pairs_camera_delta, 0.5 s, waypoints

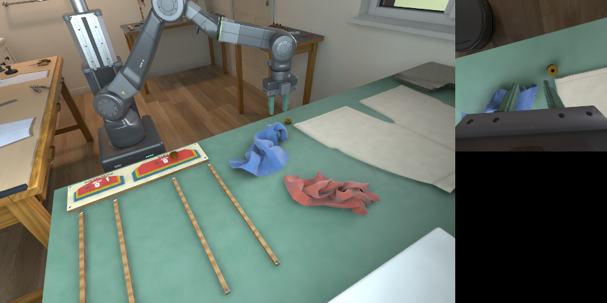R 186 -155 897, 7 79 61, 95 -24 20, 44. Base. Camera 1302, -8 -79 -61

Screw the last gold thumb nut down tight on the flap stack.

position x=+48 y=+4 z=+31 rotation rx=-0.6 ry=-6.7 rz=-5.7 | base forward=+0 left=+0 turn_left=+0.0
